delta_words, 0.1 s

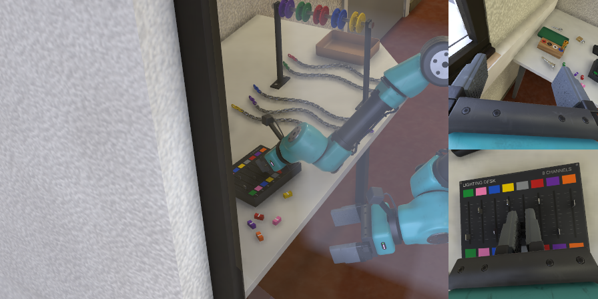R 11 1203 1589, -57 67 48, 64 0 77, 11. L 141 975 1041, -96 26 14, 14 0 99, 94. Camera 1261, -5 58 81, 100 8 0

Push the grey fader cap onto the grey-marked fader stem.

R left 5 down 1 away 3 tipaway 0 close 11 L right 0
